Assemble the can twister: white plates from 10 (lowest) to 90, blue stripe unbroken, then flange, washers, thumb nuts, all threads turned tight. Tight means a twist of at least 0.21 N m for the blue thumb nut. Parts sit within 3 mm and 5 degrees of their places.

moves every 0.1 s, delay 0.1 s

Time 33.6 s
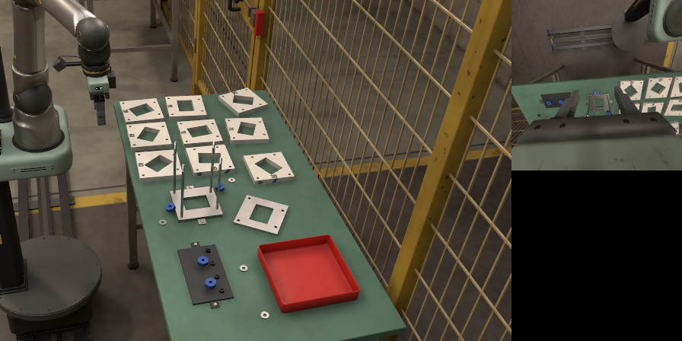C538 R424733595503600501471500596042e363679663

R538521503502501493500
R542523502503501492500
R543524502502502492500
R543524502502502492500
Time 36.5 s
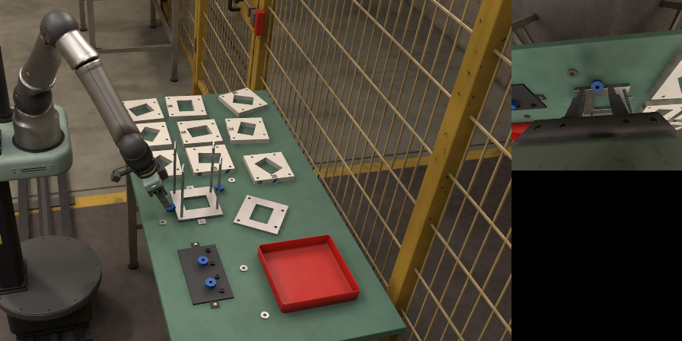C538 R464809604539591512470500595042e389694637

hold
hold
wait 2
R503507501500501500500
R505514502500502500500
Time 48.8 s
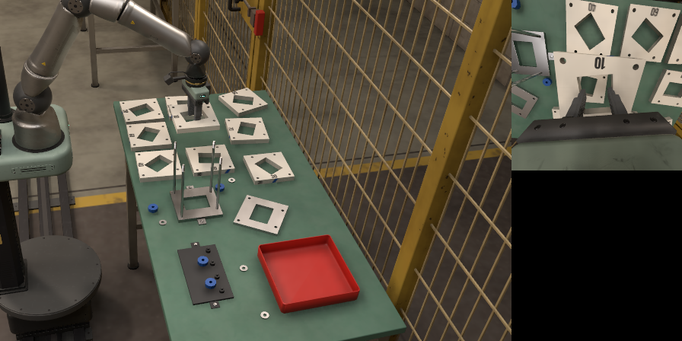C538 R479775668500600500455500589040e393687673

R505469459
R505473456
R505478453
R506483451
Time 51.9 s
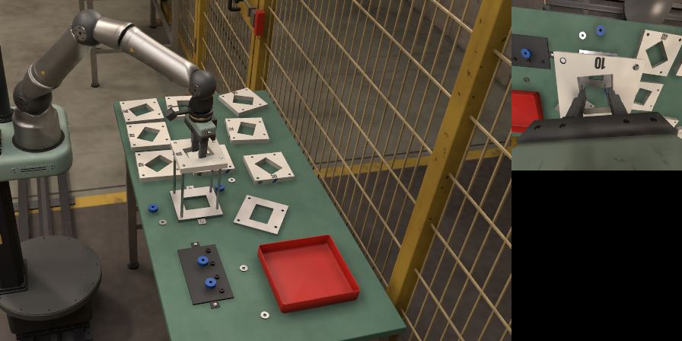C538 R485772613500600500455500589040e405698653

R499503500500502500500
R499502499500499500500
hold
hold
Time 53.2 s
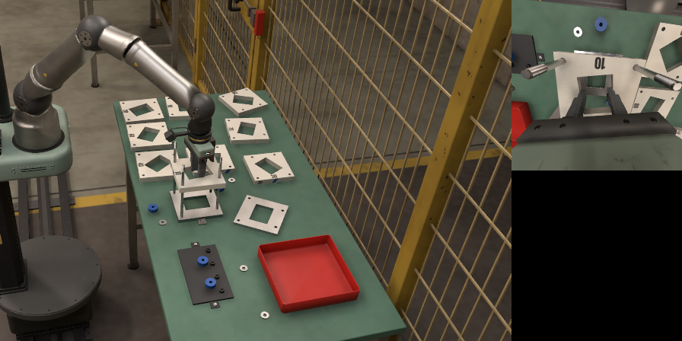C538 R485795613500600500455500589040e411703651

R500542500
R499532500
R499523500
R500514500
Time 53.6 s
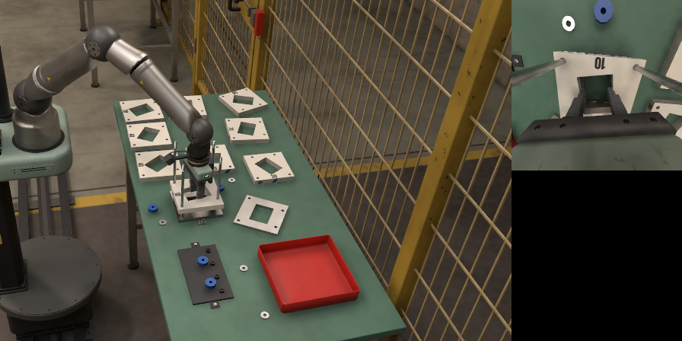C538 R485812613500600500455500589040e416708649

R500508500
hold
hold
hold
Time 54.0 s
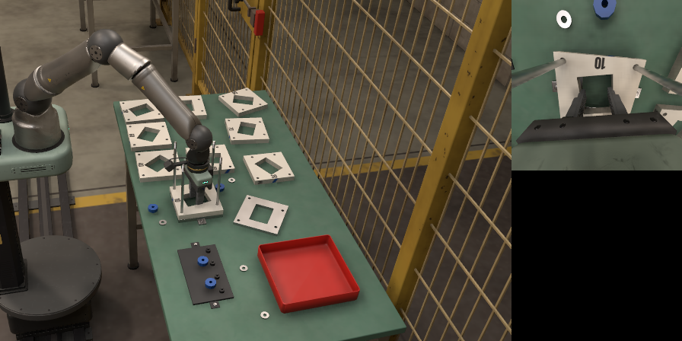C538 R485815613500600500455500589040e416709648

hold
R500501500500500501490
R500500500500500501490
R500500500500500500491
hold
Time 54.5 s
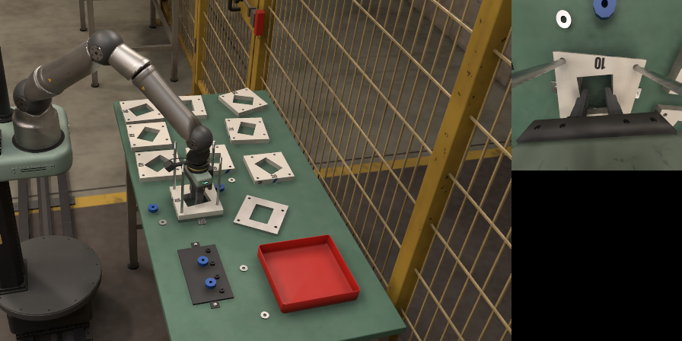C538 R485815613500600500455500589030e416709648

hold
hold
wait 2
R500498500
R500492500
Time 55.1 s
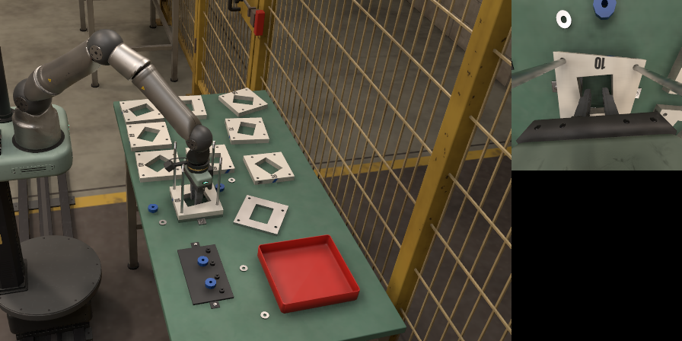C538 R485815613500600500455500589021e416709648

R500483500
R500470500
R500458500
R500451500
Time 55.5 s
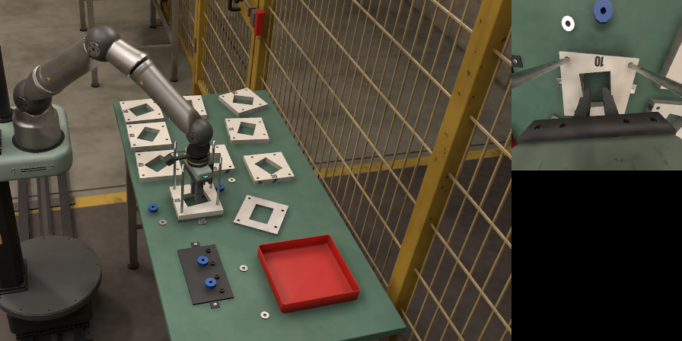C538 R485805613500600500455500589021e412704650

R500449500
R500448500
R500448501500499500500
R498450503500498501500
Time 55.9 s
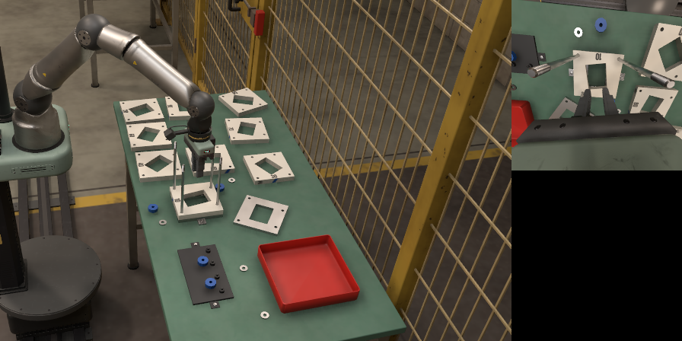C538 R485782613500600500454500589021e406699653

R496453507500498501500
R493467515500498500500
R489482524
R485496534500498500500
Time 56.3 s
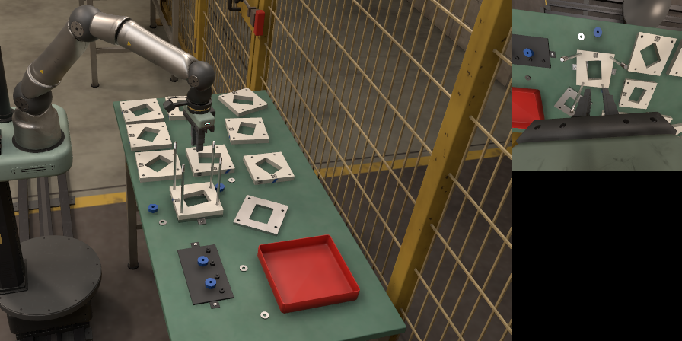C538 R483764618500600500452500588021e400693657

R481504541
R479510545500498500500
R479513545
R478514545501498501500
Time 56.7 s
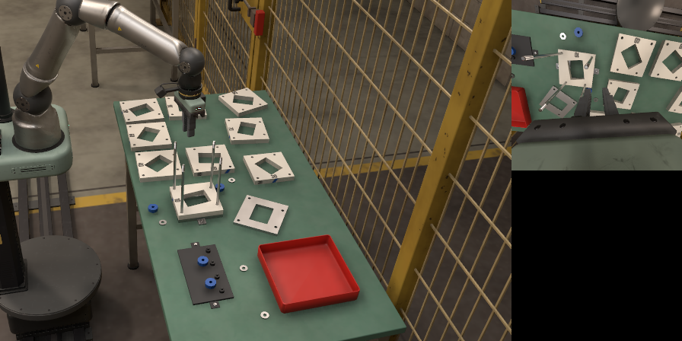C538 R474767637501600500449501586021e389686666

R478514545501497501500
R479514546
R479514546500498500500
R478514545500498500500
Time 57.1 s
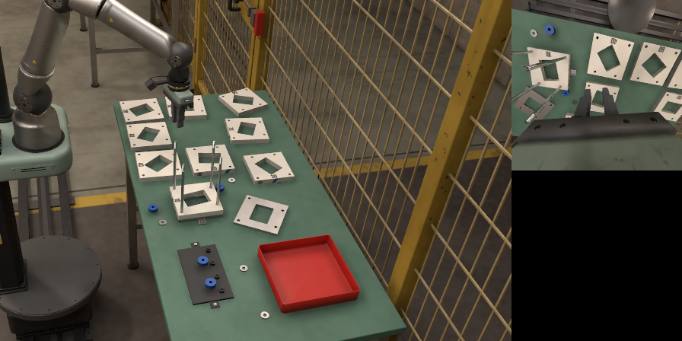C538 R464773657500600500447500585021e380682672

R478515545500498500500
R479515545500498500500
R479514546501498501500
R478514546501498501500
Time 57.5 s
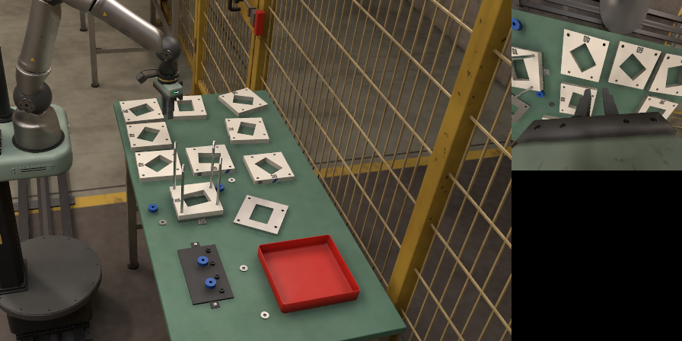C538 R455780677500600500444501583021e373680676

R478515545500498500500
R478514545500498500500
R479514545500498500500
R479515546500498500500
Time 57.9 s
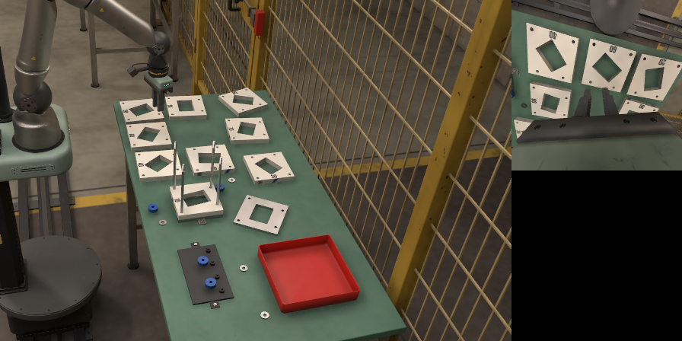C538 R445786697500600500441500581021e370679680

R478515546501498500500
R478514545501498500500
R479514545500498500500
R480517544500498500500
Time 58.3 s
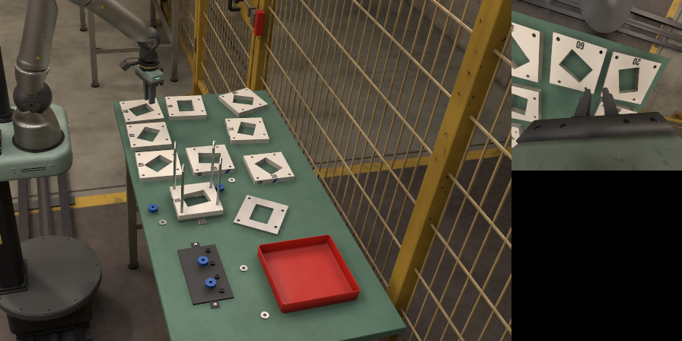C538 R435793718500600500439501579021e372680684

R481520540501498501500
R486525529
R492530517500499500500
R496525507
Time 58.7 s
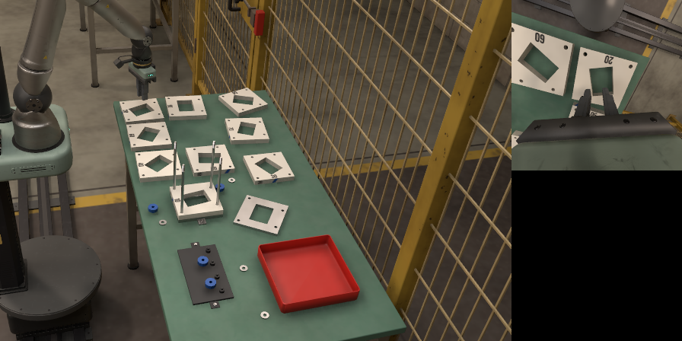C538 R428803733500600500437500578021e379683691

R499516502
R500508500501500500500
hold
hold
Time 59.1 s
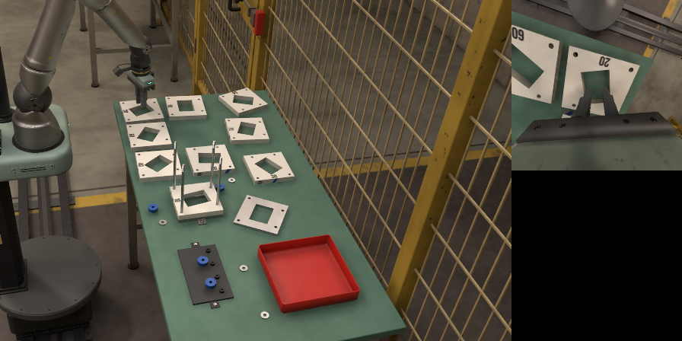C538 R427809734500600500437500578021e383684692

hold
hold
R500509500e509503500
R500517500
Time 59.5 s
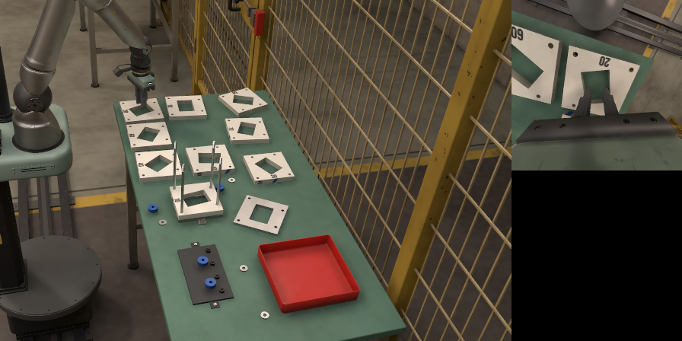C538 R427811734500600500437500578021e384684692

R501519500
R500515500
R500510500
R500504500500500500518
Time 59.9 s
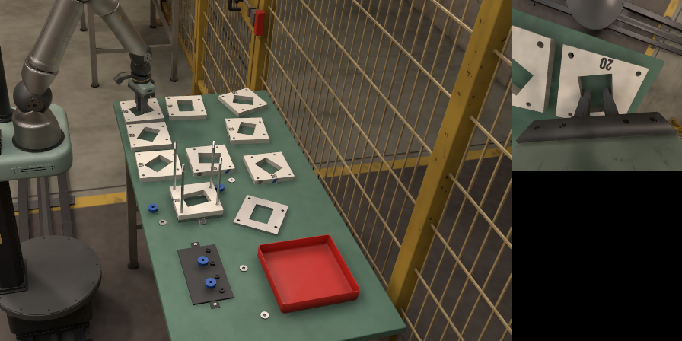C538 R427818734500600500437500578021e389687694

R500501500
hold
hold
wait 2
R500492500500500500514
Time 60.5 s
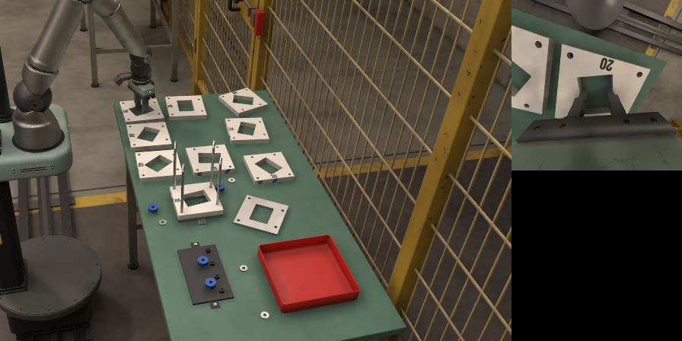C538 R427818734500600500437500578037e389687695

R501481498
R504470491
R509465483
R514468471
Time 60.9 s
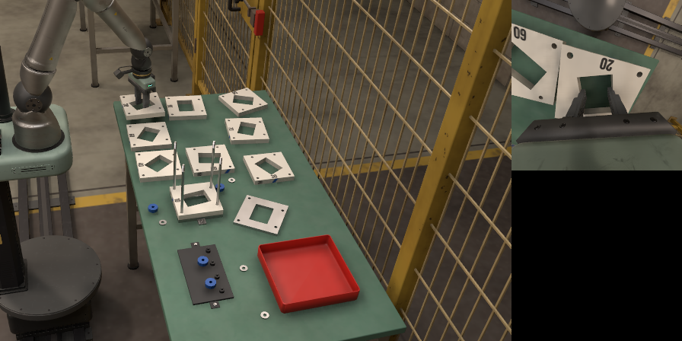C538 R429806730500600500437500578040e381683689

R518474461
R520477457500501500500
R520478458
R520478458
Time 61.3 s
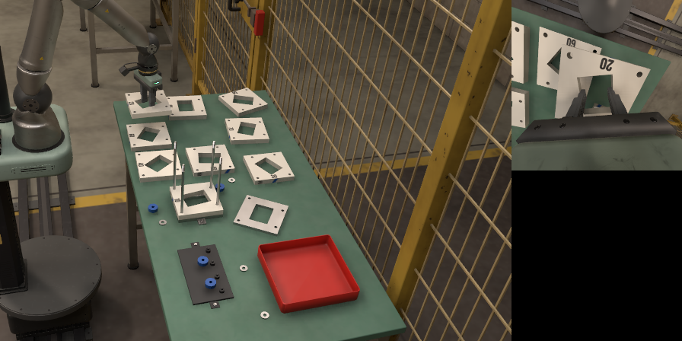C538 R438795712500600501437499578040e374680682

R521478457
R521478457
R520478457
R520477457
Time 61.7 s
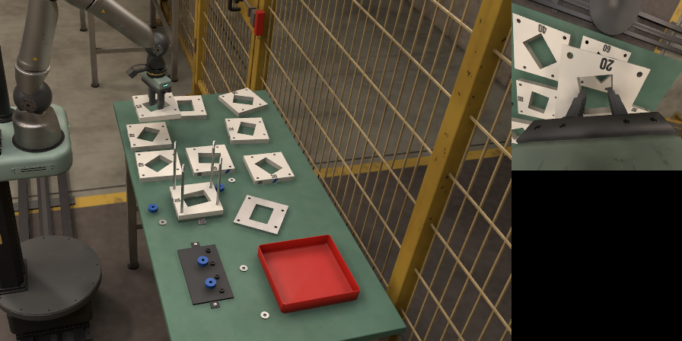C538 R447786693500600501437499578040e372679678

R520477457499501500500
R520478458
R520478458
R521478457500501499500
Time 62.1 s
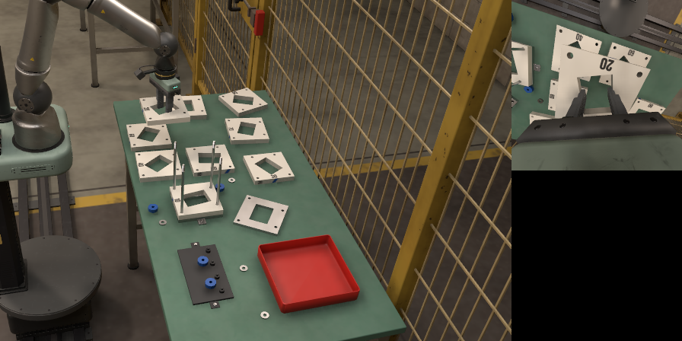C538 R456776674499600500438500578040e374680675

R521478457
R520478457
R520479457
R521482456
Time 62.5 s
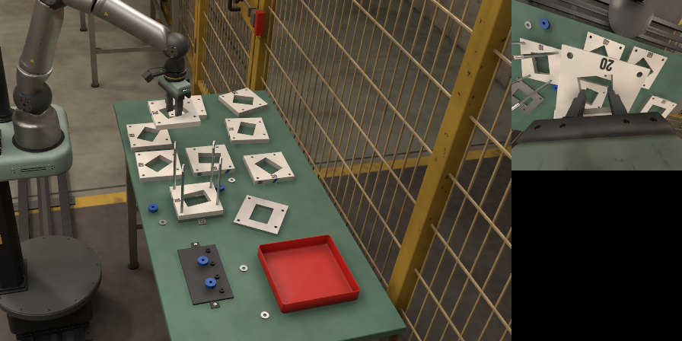C538 R465766655500600500439500579040e380682670

R522485455
R522488455500501500500
R522491454
R522495453
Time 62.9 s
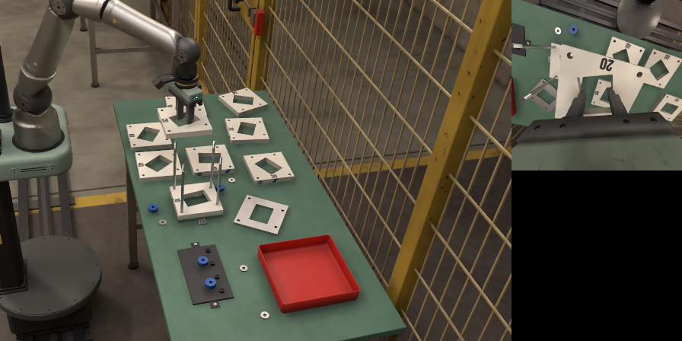C538 R475760634500600501439499579040e391687663

R522499454
R519503459
R516506467
R510508479
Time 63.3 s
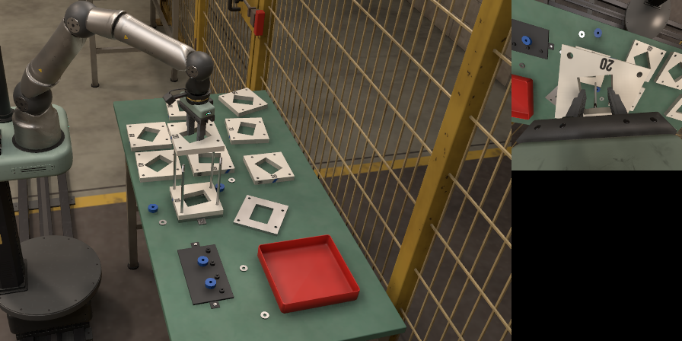C538 R484762616500600501439499579040e402695654

R505508489
R502504496
hold
hold
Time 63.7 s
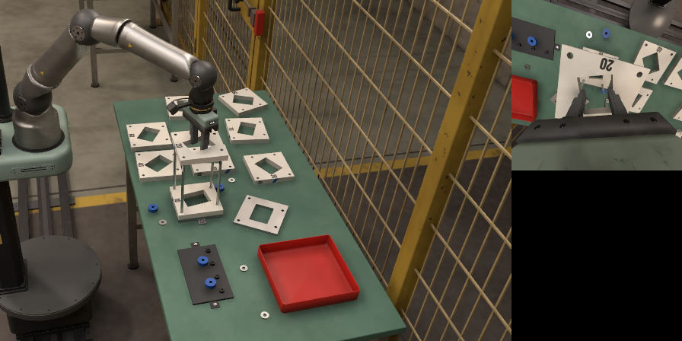C538 R485764613500600500439500579040e404697652

hold
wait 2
R499501500
R499504500500501500500
R500507500
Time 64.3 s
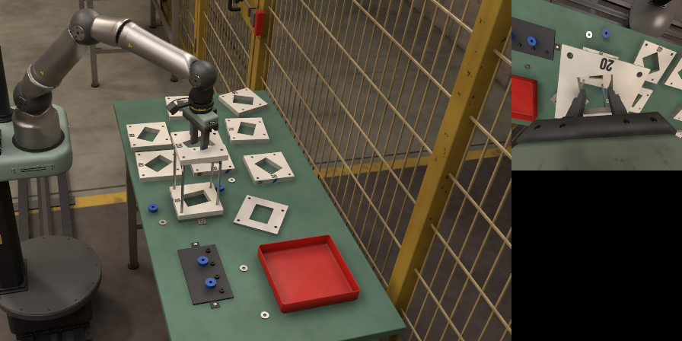C538 R485765613500600500439500580040e404697652

R500510500
R500516500500497500500
R500519500500496500500
R500513500500502500500
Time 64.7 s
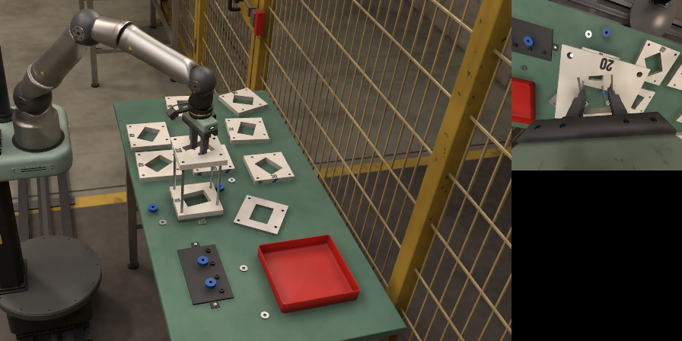C538 R485770613500600500438500579040e405698652

R500506500500505500500
R500503500500502500500
R500501500500499500500
hold
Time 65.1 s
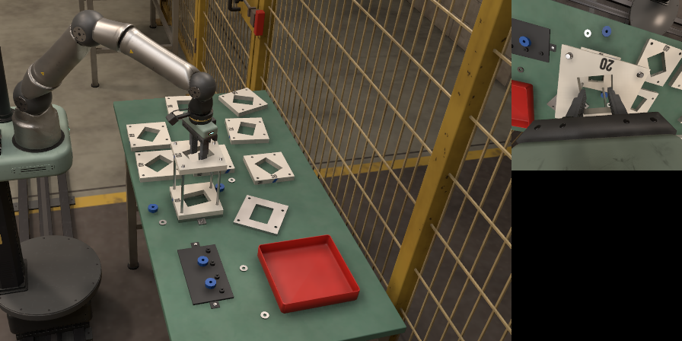C538 R485773613500600500440500580040e405698652

hold
R500499500
R500500500
R499506500
R499514500
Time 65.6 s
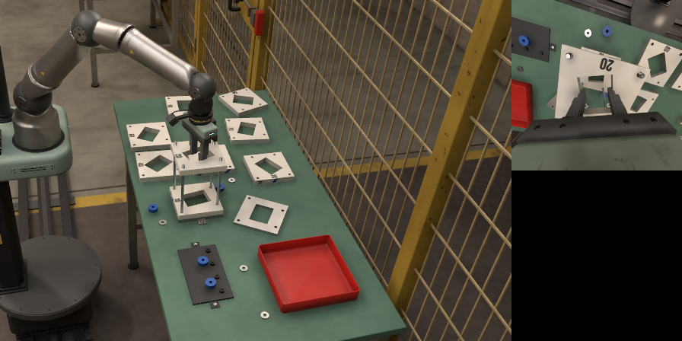C538 R485774613500600500440500580040e405698652

R500526500
R500536500
R500542500
R500544500
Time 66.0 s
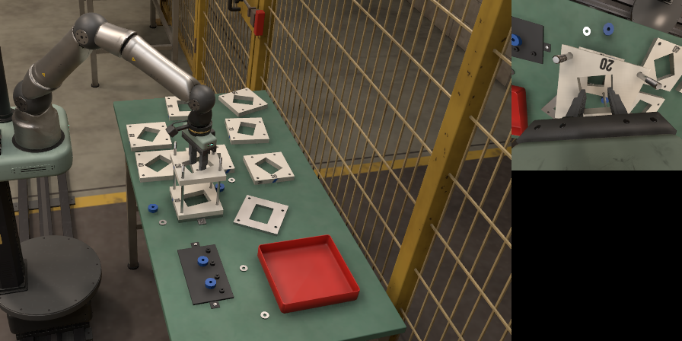C538 R485787613500600500440500580040e408701650

R500543500
R500538500
R500528500
R500519500
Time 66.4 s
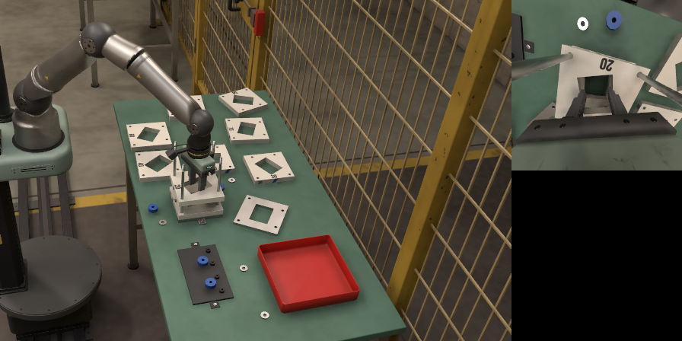C538 R485805613500600500440500580040e413706648

R500512500
R500508500
R500503500
hold
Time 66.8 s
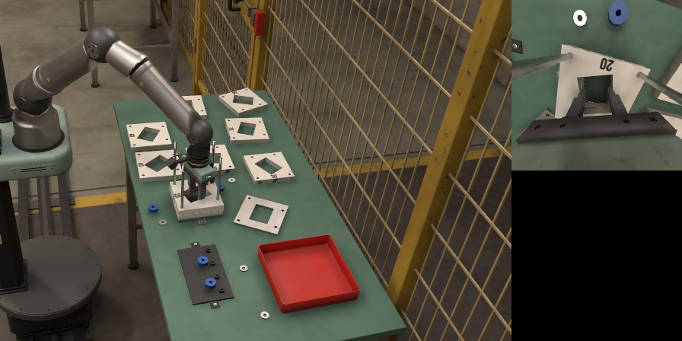C538 R485810613500600500440500580040e414707648

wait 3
R500501500500500500490
R500500500500500500490
R500500500500500500490
R500500500500500500491
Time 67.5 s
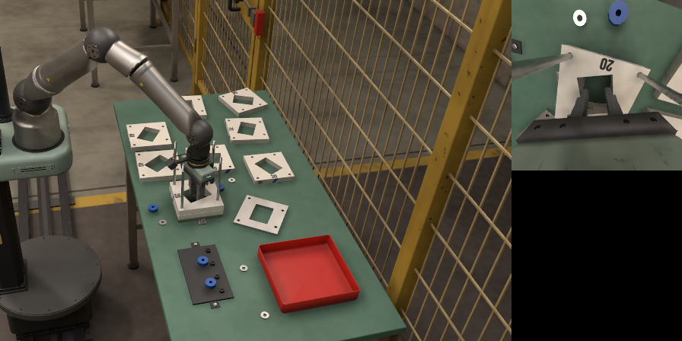C538 R485810613500600500440500580030e414707648

hold
hold
hold
hold
R500495500
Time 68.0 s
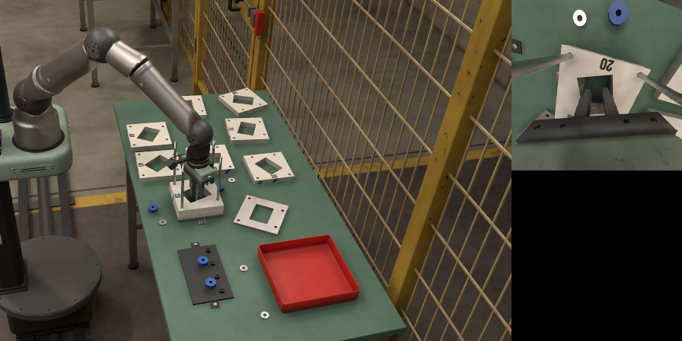C538 R485810613500600500440500580021e414707648

R500487500
R500476500
R500465500
R500456500
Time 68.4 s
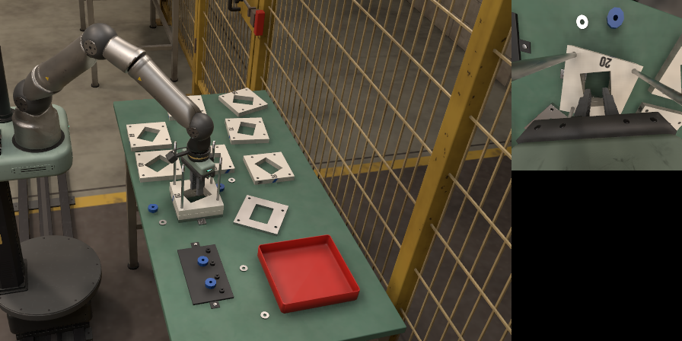C538 R485800613500600500440500580021e411704649

R500451500
R500450500
R500450500
R500454500
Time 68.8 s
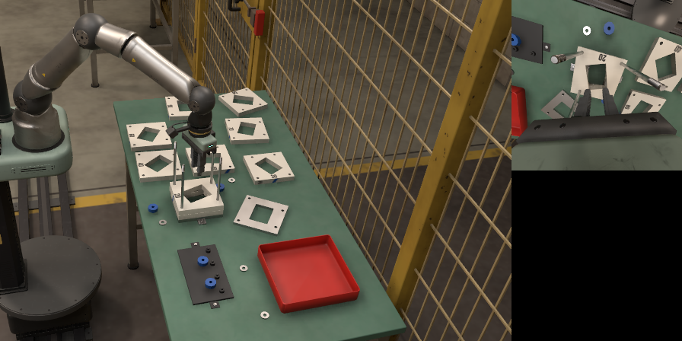C538 R485778613500600500440500580021e406699651

R500460500
R500470500
R500480500
R500489500
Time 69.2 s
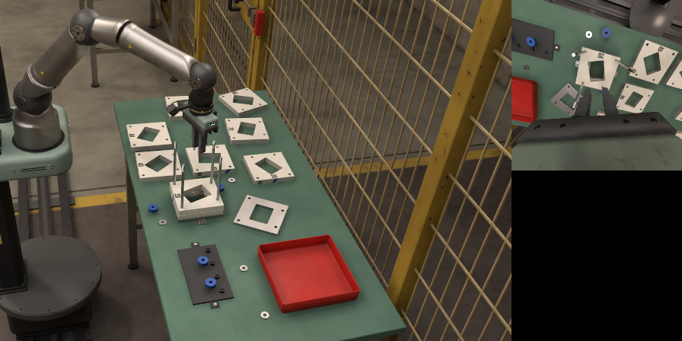C538 R485764613500600500440500580021e404697652

hold
hold
hold
B500496500
B500484500
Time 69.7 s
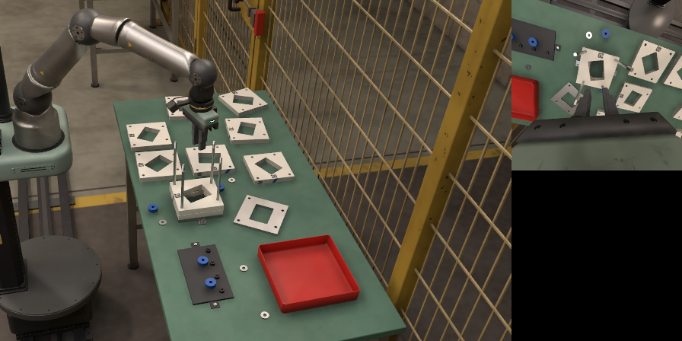C538 R485763613500600500440500580021e404697652

B500468500
B500455499
B500450499
B500452500
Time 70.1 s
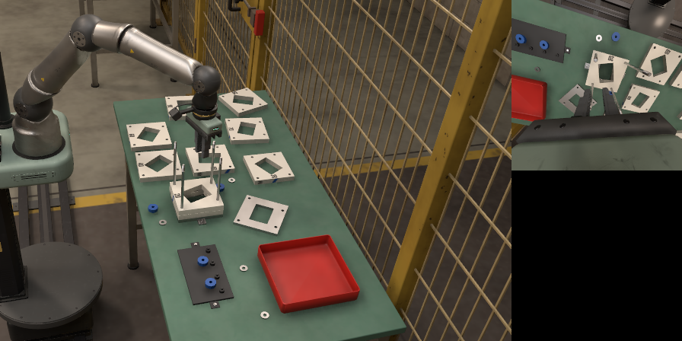C538 R490763598500600500440500580021e409697635

B500459500
B500473500
B500489500
hold
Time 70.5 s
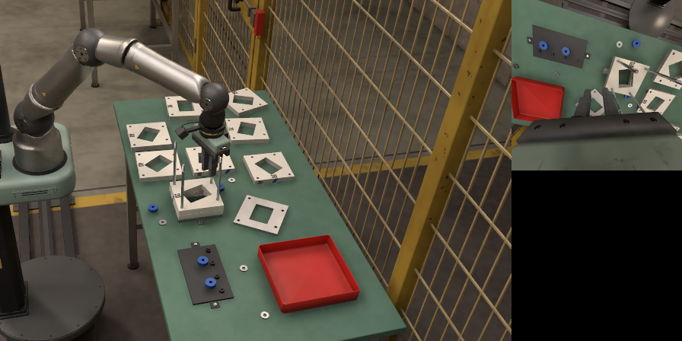C538 R494763583500600500440499580021e413697622

hold
hold
hold
hold
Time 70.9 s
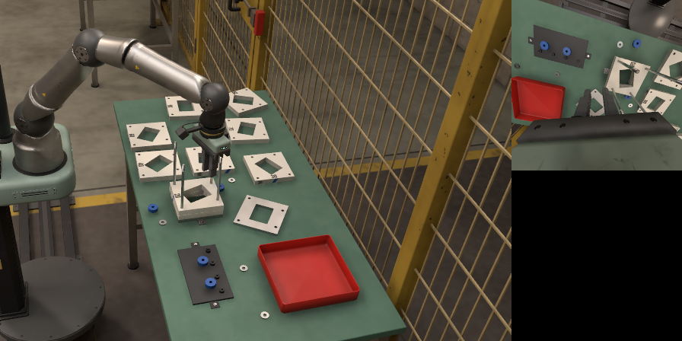C538 R494763584500600500440500580021e413697623

R505500508500500500518
R511500518501499499500
R518500530501498499500
R523500538501498499500
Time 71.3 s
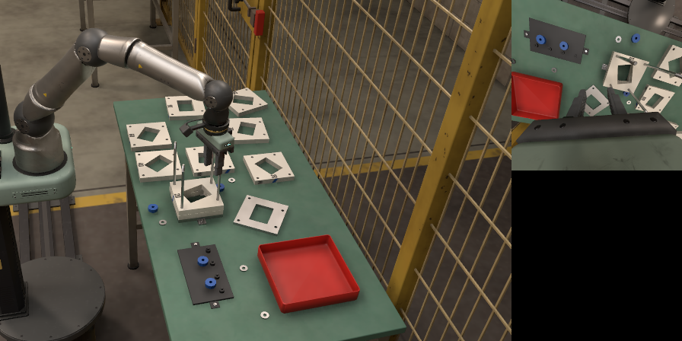C538 R499763591501600501439500579039e415698625

R527500545501498498500
R528501546502497498500
R528502547502497498500
R528506547502497498500
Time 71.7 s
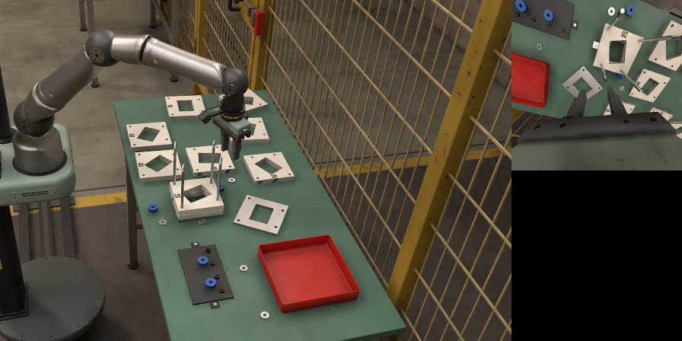C538 R511763612503600503436499577039e421701631

R527511546501497498500
R527517544501498498500
R526523542502498498500
R524527540502497498500
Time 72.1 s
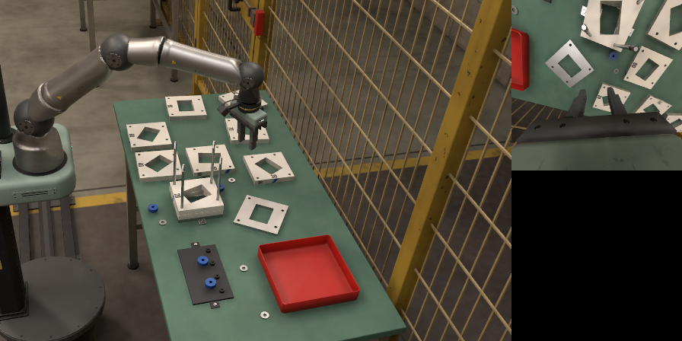C538 R523770632506600506433500574039e429708638

R523530538502497498500
R523532538502497497500
R522533538502498497500
R522533538502498498500
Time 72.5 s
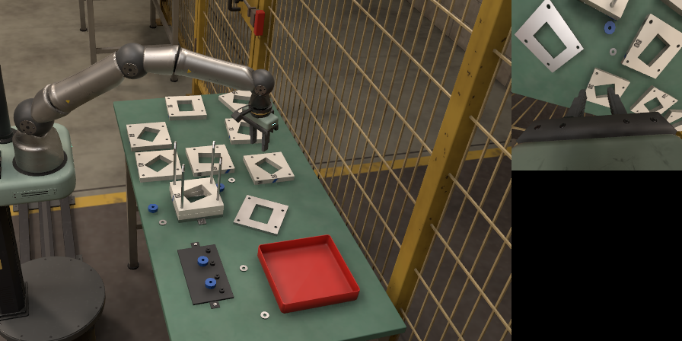C538 R533785649509599509430500571039e438717644

R522534536502497498500
R520536533
R514537523501499499500
R508536513501499499500
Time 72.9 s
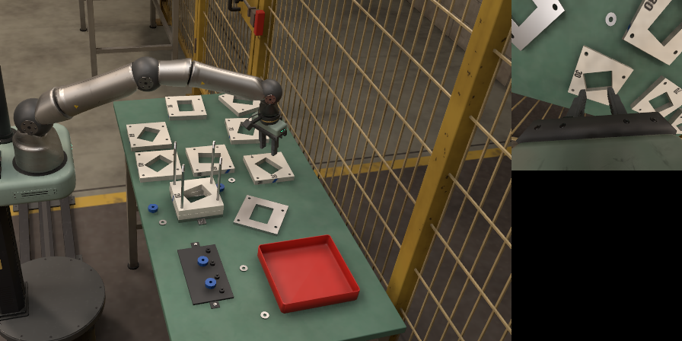C538 R541801663510599511428499569039e446731650

R503527505
R501517502
R500508500
R500503499
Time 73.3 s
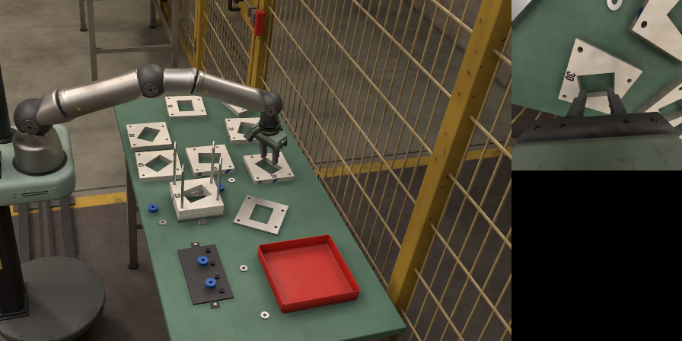C538 R542809664510599512427499568039e447734650

hold
hold
hold
R500508501
R500516501
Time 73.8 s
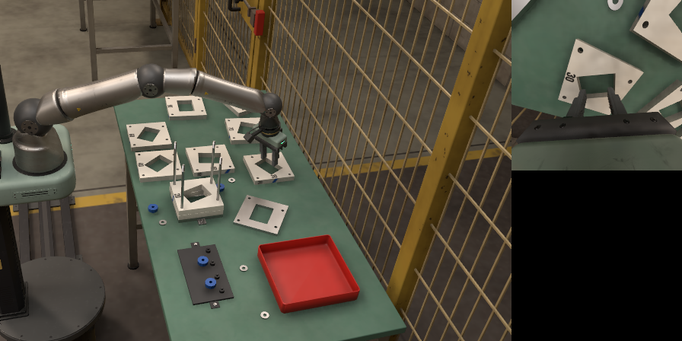C538 R542810664511599512427500569039e447735650

R500519501
R500515500
R500510500
R500505500500500500518
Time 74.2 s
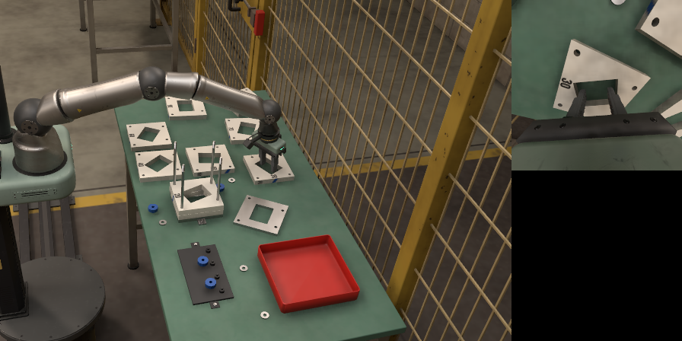C538 R542817664510599512427499568039e448737650

hold
hold
hold
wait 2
R500491500500500500514
